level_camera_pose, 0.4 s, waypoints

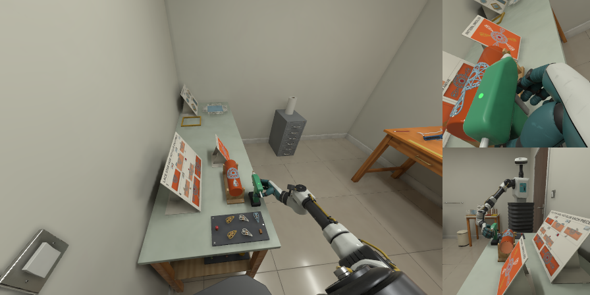R 186 671 501, -93 34 10, 12 3 99, 65, tips 15 6 124, 21 88 126, 4 84 125, -12 86 122, -27 84 109. Base. Camera 769, 0 61 79, 100 0 0
R546668375407534510512503599065t500500500i500500500m500500500r500500500l500500500 B500500500

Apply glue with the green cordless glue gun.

R546668375407534510512503599060t500499500i500494500m500492500r500492500l500493500
